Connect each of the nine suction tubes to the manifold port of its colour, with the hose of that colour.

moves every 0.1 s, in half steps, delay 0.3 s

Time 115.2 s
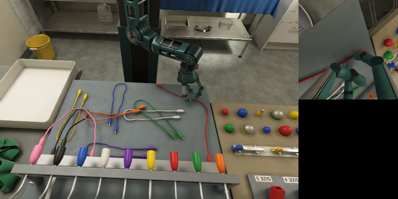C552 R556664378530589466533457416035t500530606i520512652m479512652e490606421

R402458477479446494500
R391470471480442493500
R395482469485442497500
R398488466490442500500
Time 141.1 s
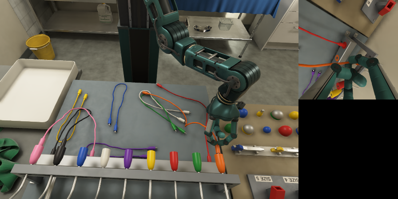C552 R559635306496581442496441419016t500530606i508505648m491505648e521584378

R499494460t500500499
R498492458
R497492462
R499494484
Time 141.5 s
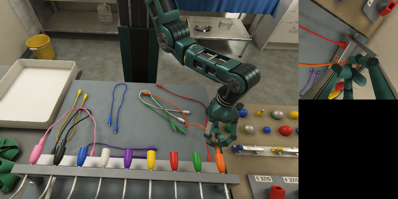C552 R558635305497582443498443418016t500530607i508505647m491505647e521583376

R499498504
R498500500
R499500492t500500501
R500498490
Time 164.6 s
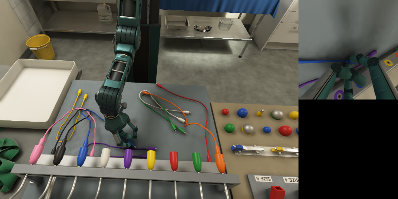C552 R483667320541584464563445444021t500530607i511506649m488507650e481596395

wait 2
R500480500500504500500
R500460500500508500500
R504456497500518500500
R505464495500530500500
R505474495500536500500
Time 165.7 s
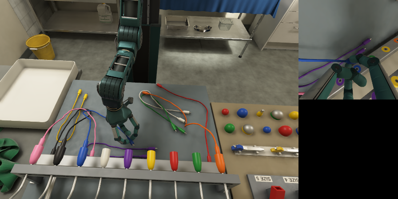C552 R483657319530584455547446431021t500530606i511506649m488507650e483598398

R507494493502536498500
R509496492502536500500
R510502488500536500500
R511512484500536500500
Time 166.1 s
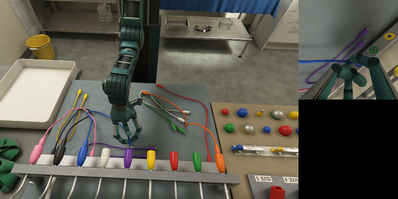C552 R484655317517584448526445420021t500530606i511506649m488507650e484598398

R512518477500534500500
R509514474500524500500
R506508477500512500500
hold
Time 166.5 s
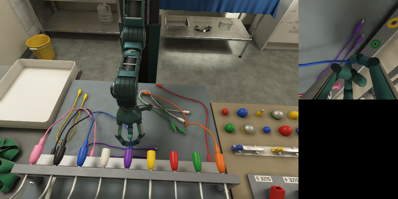C552 R486656314503584446504446416021t500530606i511506649m488507650e487597397

R499500496
hold
R500498500
hold
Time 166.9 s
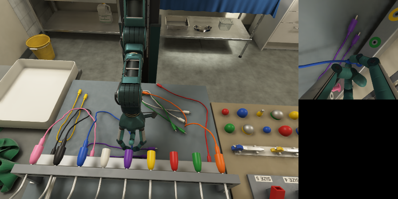C552 R487658310498584446497446416021t500530606i511506649m488507650e488595392

R501500494
R500500490500502500500
R499500486
R499500486
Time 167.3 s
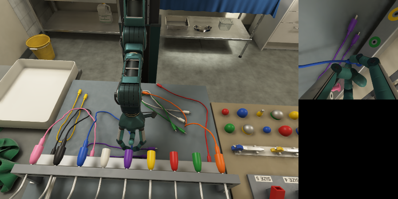C552 R487658310498584446497446416021t500530606i511506649m488507650e488595392

R499496486
R499496484
R500498480
R500498480
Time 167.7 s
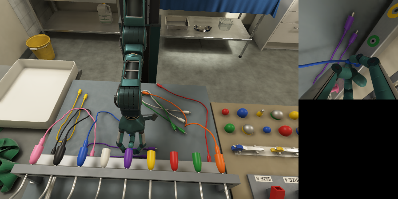C552 R486658307498584446496446416021t500530606i511506649m488507650e488593389

R498498480
R495500483
R496498489
R499498494t500500501
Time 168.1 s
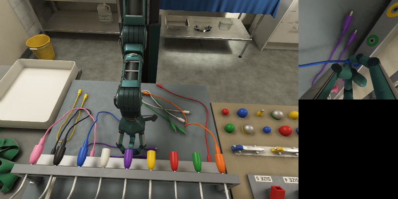C552 R487658306497585447496447415021t500530606i511506649m488507650e488592387

R499500496
hold
hold
hold
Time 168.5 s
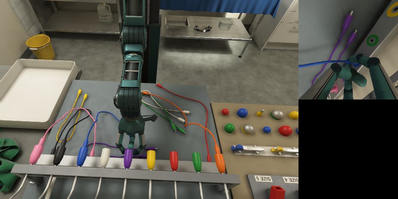C552 R486658306498584446496446416021t500530606i511506649m488507649e488593388

R499498494t500500499i496498495m504498496
Ri511506498m489506498
hold
Ri511506497m489506497
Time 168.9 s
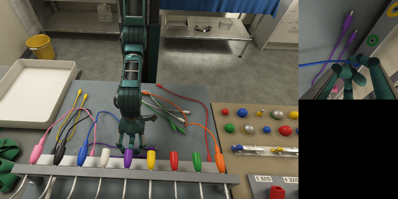C552 R486658306498584446496446416021t500530607i511506649m488507649e488593388

Rt500500501i508505502m493504502
Ri502501505m499500505
Ri497498504m504498504
Ri497498504m504498503
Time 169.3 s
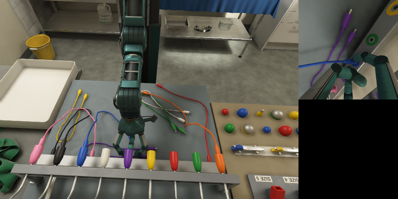C552 R486658305498584446496446416037t500530606i521512646m478513646e488593388

hold
hold
hold
R497504517500494500500
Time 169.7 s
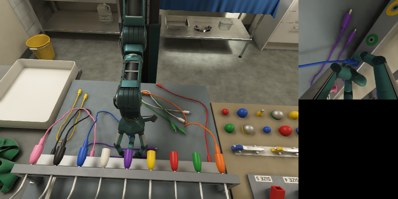C552 R486657306497584446496446416036t500530607i521512651m479512651e488593388

R494506532500488500500
R494504523
R498500509
hold
hold
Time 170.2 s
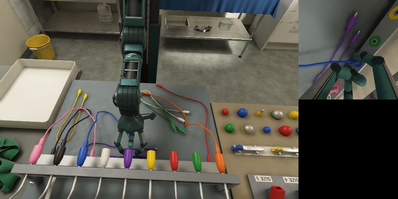C552 R486658309500584446500446416036t500530607i521512652m479512652e487595391

hold
hold
Ri486492498m514492498
Ri479488489m521488490
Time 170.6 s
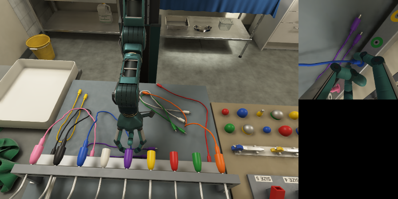C552 R485658310500584446500446416036t500530607i521512652m479512652e487595392

Ri479488488m521488489
Ri481489486m519489486
Ri480488484m520488484
hold
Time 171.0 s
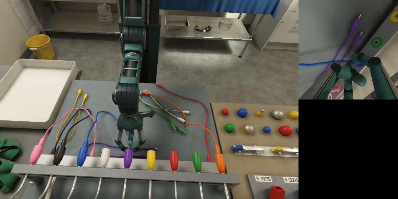C552 R485658310500584446500446416020t500530607i511506650m489506650e487595392

hold
Rt500500499
hold
hold
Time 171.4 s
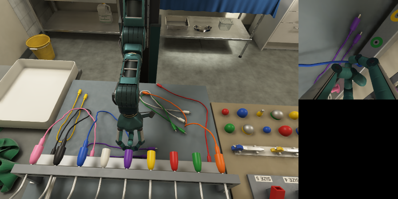C552 R485658310500584446500446416016t500530607i508505648m492505648e487595392

R501500494
R501498486500502500500
R502494479498504500500
R503492471498506500500
R503492463498506500500t500500501
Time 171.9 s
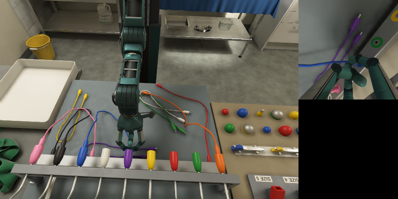C552 R486659309500584446500446416016t500530606i508505648m492505648e487595392

R502492457
R502490455
R500490455t500500499
R499490462
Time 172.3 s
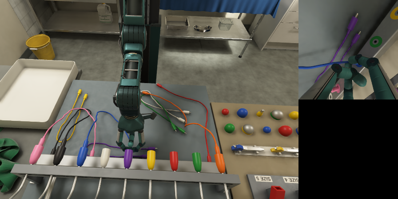C552 R486658309498585448497448415016t500530607i508505647m492505647e487593388

R498490466
R498494488
R499496508
R499498504
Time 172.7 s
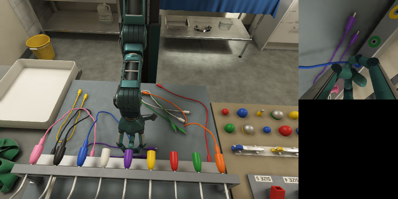C552 R486658308498586449497448414016t500530606i508505647m492505647e488592386

R499498494t500500501
hold
hold
R499500492
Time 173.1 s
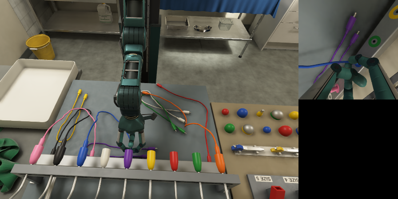C552 R486658308498584447497446416016t500530606i508505647m492505647e488594390

Rt500500499
R501498494
Ri497498497m503498497
Ri511506498m489506498
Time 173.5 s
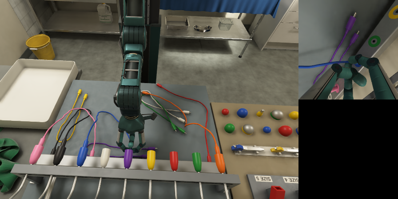C552 R486658308498584446497446416016t500530607i508505647m492505647e487594389

Rt500500501
Ri511506498m489506498
Ri514508501m485508501
Ri507504505m494504505
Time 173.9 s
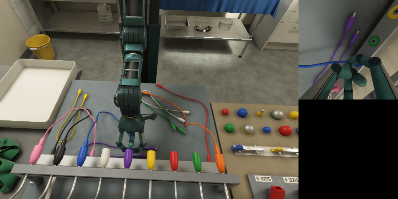C552 R486658308498584446497446416021t500530606i511507645m488507645e488594389

Ri500500505m501500505
Ri495497504m505497504
Rt500500499i496498503m504498503
hold
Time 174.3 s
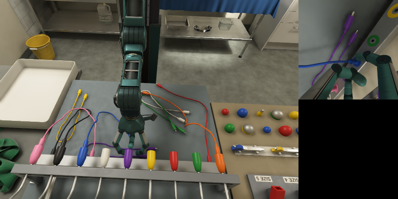C552 R486658307498584446497446416042t500530607i525514648m475515648e488593389

hold
Rt500500501
hold
hold
R499500504 B502500500
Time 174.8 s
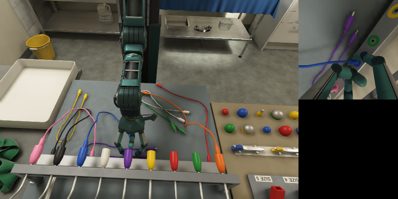C552 R486658307498584446497446416035t500530606i521512652m479512652e488593389

R500500512 B505500500
R501502516 B508500500
R501502518 B511500500
R500502522 B513500500
R500500524 B513500500
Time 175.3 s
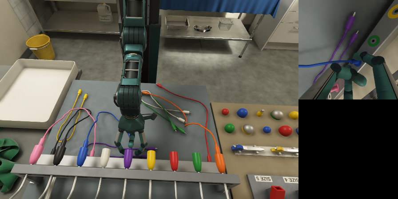C552 R486658308498584446497446416035t500530607i521512652m479512652e488594390

R501500526 B513500500
R500500522 B511500500
R501500518 B508500500
R500498512 B505500500
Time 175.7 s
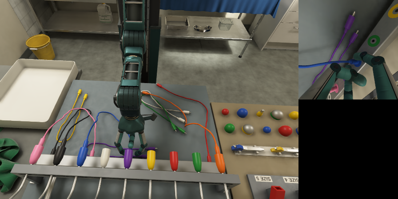C552 R486658307498584446497446416035t500530607i521512652m479512652e487597390

hold
hold
R500500500
hold
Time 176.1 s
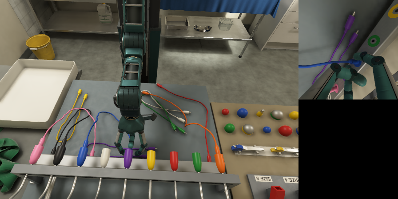C552 R486658307498584446497446416035t500530607i521512652m479512652e487599390

hold
hold
R503480518500488500500
R507464535498474500500
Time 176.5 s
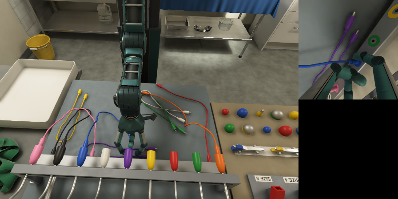C552 R486658307498584446497446416035t500530607i521512652m479512652e487599390

R510468535496458501500
R515480524496444499500
R515492516498438498500
R516498511498436498500
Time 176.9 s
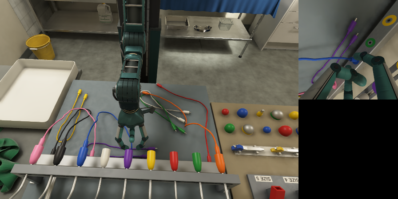C552 R488653312505584445509445417035t500530607i521512652m479512652e487600394

R516500507496436499500
R516502507496436499500
R518504507497434496500
R519508505497436496500
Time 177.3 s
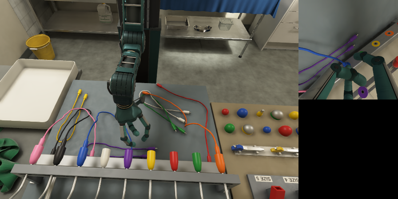C552 R492651315531582452544443431035t500530607i521512652m479512652e486601397

R518512501497436496500
R518516497499436496500
R516516489500436498500
R517518485500438498500
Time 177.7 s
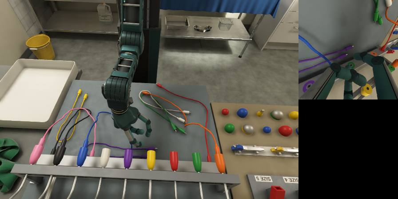C552 R496652317553580471570440461035t500530607i521512652m479512652e485600393

R515522483499448496500
R511524484500460498500
R506516489500478500500
hold
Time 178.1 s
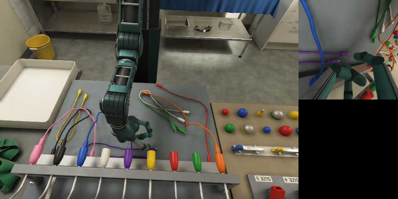C552 R500656315562578498578438497035t500530607i521512652m479512652e484596383

hold
R498500502498500500500
hold
R500500500
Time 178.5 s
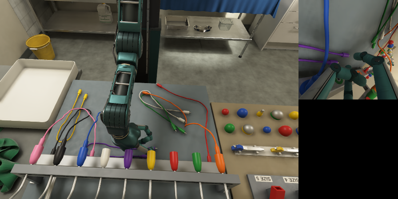C552 R501659314562578507577437508035t500530607i521512652m479512652e484591376

R502502498
R508508497501504506500
R513518494501508514500
R513532494499510514500
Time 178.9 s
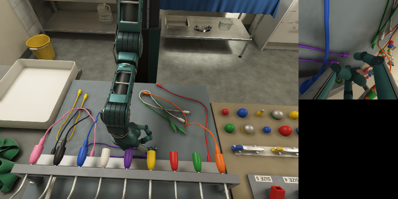C552 R501659314562578507577437509035t500530607i521512652m479512652e484592376

R509540494498508513500
R495528497
R483510497
R486504499
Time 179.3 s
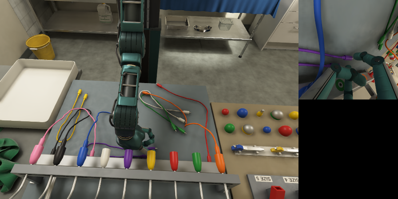C552 R503665313556583503583444504035t500530607i521512652m479512652e486591376

hold
hold
R496500501
Ri491495500m509495500
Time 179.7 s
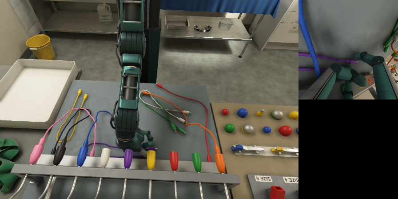C552 R502667312554584503584446504036t500531606i521512652m479512652e487590374

Ri480489491m520488491
Ri479488488m522487487
Ri479488485m522488485
Ri479488485m521488485
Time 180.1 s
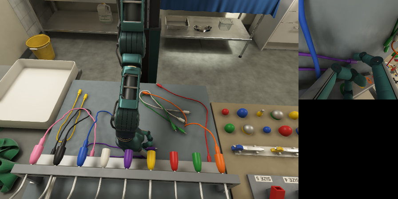C552 R501667312554584503584446504031t500530606i517510652m482510653e487591375

Ri479488484m521488484
hold
hold
Rm521488485
hold
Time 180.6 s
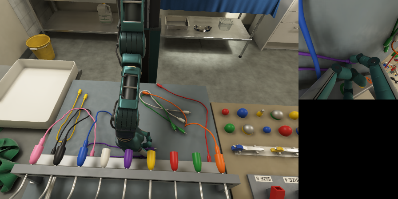C552 R501667312554584503584446504022t500530606i511507649m488507649e487591375

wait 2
R499476506499504494500
R501448516498508488500
R504424534496514478500
R509410551492518469500
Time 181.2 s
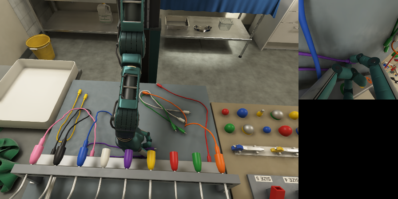C552 R501667312554584502584446504021t500530606i511507649m488507649e487591375

R512402565489522461500
R515398570486524456500
R513398573483524452500
R511398571479524453500
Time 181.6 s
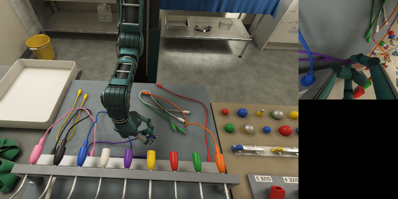C552 R503649320567573491574432497021t500530607i511507649m488507649e484598388

R509398570477522453500
R505398570473522454500
R499398569470522457500
R494398568466522459500
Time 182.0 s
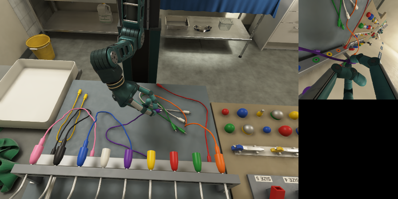C552 R506626334583545468547412497021t500530607i511507649m488507649e484605410

R488396567464522460500
R481398564463520462500
R475398562460520469500
R470398560458520473500
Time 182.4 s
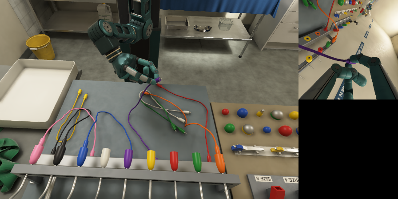C552 R505603349584509447519403513021t500530607i511507649m488507649e492605431

R462398558459520475500
R453402553460522479500
R435416546463526486500
R418434540470530493500
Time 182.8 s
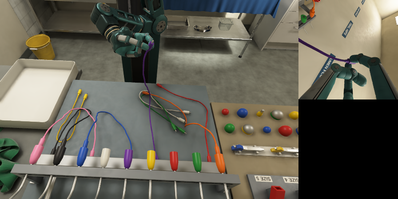C552 R499580362573475436502408539021t500530607i511507649m488507649e509602437

R404478522487534498500
R399526502507536503500
R406562487525536505500
R423582478539534503500
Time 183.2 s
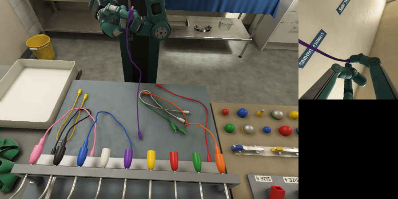C552 R483564371556455431507419558021t500530607i511507649m488507649e513602426

R443594468547530502500
R460600459551528503500
R476602449555528502500
R491600443555526500500
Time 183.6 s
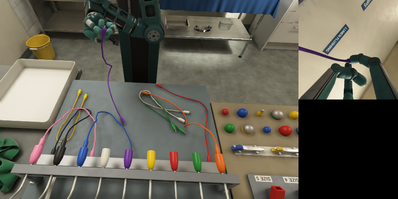C552 R463579367537474411522409536021t500530607i511507649m488507649e507603422

R505592440553524498500
R515584440549522499500
R521578439545520500500
R523576437542518498500
